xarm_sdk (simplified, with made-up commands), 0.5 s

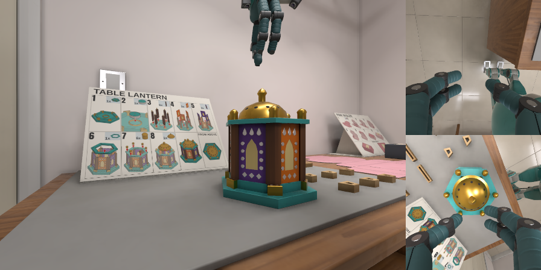R 470 -307 300, -4 7 -100, -90 42 7, 32, tips 0 -25 146, 12 24 147, -12 24 147. L 327 324 235, 0 0 -100, 0 -100 0, 35, tips 0 27 145, 12 -25 146, -12 -25 146. Base. Head -25 0. Camera 180 -37 125, 91 -42 0, -42 -91 0
right.set_servo_cartesian([470.4, -307.3, 299.6, 176.2, 2.6, -115.1])
right.set_gripper_position(218)
right.move_thumb(0.0, -25.2, 145.5)
right.move_index(11.5, 24.2, 146.7)
right.move_middle(-11.5, 24.2, 146.6)
left.set_servo_cartesian([326.8, 323.5, 235.1, 180.0, 0.0, 0.0])
left.set_gripper_position(237)
left.move_thumb(0.0, 26.8, 145.3)
left.move_index(11.5, -25.5, 146.3)
left.move_middle(-11.5, -25.5, 146.3)
base.move(0.0, 0.0, 0.0)
head.move(-24.6, 0.0)

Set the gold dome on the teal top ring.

finish()
